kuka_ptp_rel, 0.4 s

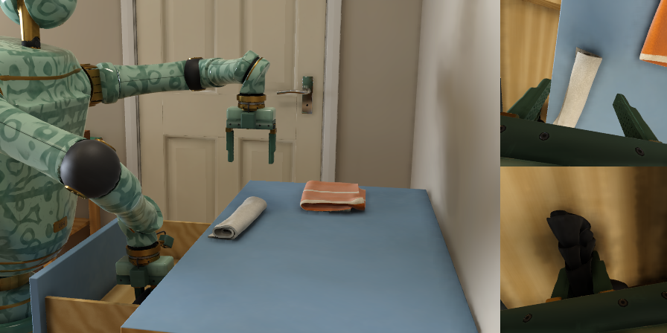R joints 90 18 -123 108 -141 72 -7, 391 -72 657, 7 0 -100, 100 -1 7, 19. L joints 109 42 -89 95 133 -117 2, 546 221 941, 0 1 -100, 100 0 0, 88. Torso joints 225. Base. Camera 818 -1167 1217, -19 96 -21, 98 20 1

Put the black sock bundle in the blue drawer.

R: PTP_REL {A1 -0.74, A2 -0.28, A3 -0.14, A4 -0.98, A5 -0.27, A6 -0.47, A7 -0.05}
R: GRIP(10.0)
